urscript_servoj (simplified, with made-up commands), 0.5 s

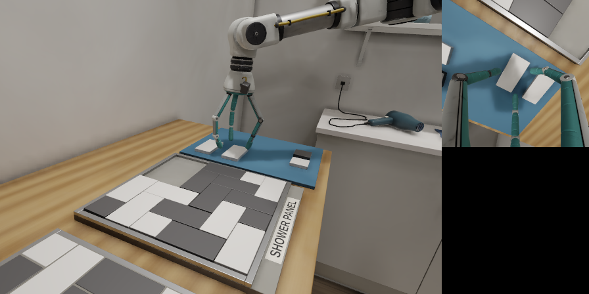R joints 91 62 -108 92 90 -73 34, 576 -445 45, 0 0 -100, 100 -6 0, 76, tips 0 -44 199, 39 23 200, -39 22 200. Torso joints 462. Base. Camera 373 253 303, 30 -88 -36, -93 -35 8
servoj([1.5926, 1.0775, -1.8878, 1.6108, 1.5629, -1.2703, 0.5894])
rq_move(144)
set_thumb([0.000, -0.044, 0.199])
set_index([0.039, 0.023, 0.200])
set_middle([-0.039, 0.022, 0.200])
set_torso([0.462])
set_base([0.000, 0.000, 0.0000])

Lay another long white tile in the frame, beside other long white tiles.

servoj([1.5570, 1.0661, -1.8927, 1.5969, 1.5484, -1.2347, 0.5925])
set_thumb([0.000, -0.045, 0.199])
set_base([0.000, 0.000, 0.0001])
